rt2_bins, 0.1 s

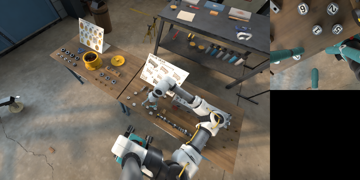R 395 63 157, -11 18 -98, -93 -38 4, 50, tips 0 -32 199, 27 16 199, -27 15 199. Base. Camera 93 23 1013, 39 21 -90, 46 -89 0

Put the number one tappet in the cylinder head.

0 130 127 127 122 125 130 182 128 128 128 128 128 128 128 128 128 128 128 128
